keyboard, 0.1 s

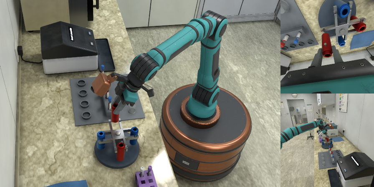R -17 1035 960, -43 90 -10, 22 0 -98, 31. Camera 1225, 5 70 71, 100 -8 0

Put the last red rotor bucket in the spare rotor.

> f4 j1 x31
